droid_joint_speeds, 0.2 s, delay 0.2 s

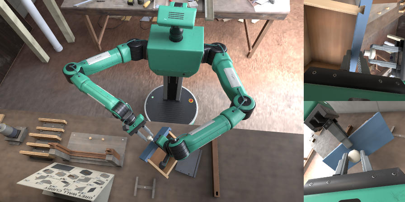R joints 102 53 -98 115 -85 33 -148, 610 -97 299, 41 71 -57, 61 -68 -41, 30. L joints 101 16 -95 69 -48 79 20, 640 -43 289, -28 -49 -83, -41 -72 56, 18. Torso joints 619. Base. Camera 899 13 1269, -46 -11 -88, -13 99 -5

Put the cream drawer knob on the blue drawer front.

[-0.01, -0.03, -0.01, -0.02, -0.03, -0.01, 0.03, 1.00, 0.00, 0.00, 0.00, 0.00, 0.00, 0.00, 0.00, 1.00, 0.000, 0.000, 0.000, 0.00]
